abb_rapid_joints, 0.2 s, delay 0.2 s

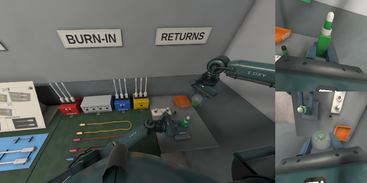R joints 110 74 -117 105 -87 80 -77, 418 -388 203, 0 1 -100, 95 30 1, 55. L joints 31 -14 -67 53 -64 32 -98, 347 -318 76, -5 -99 -15, -100 5 0, 27. Torso joints 459. Base. Camera 112 -13 593, 73 -12 -67, -16 -99 0
T_ROB_R: MoveAbsJ [109.5,73.6,-117.3,105.5,-86.7,80.0,-77.2], vmax, fine, tool0;
T_ROB_R: g_MoveTo 55.5;
T_ROB_L: MoveAbsJ [30.7,-13.9,-66.9,52.5,-64.2,31.8,-98.3], vmax, fine, tool0;
T_ROB_L: g_MoveTo 26.5;
Set_torso [459.0];
Set_base [0.0,0.0,0.0];

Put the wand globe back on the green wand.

T_ROB_R: MoveAbsJ [111.2,76.0,-115.2,116.0,-87.3,83.3,-85.4], vmax, fine, tool0;
T_ROB_R: g_MoveTo 50.6;
T_ROB_L: g_MoveTo 21.2;
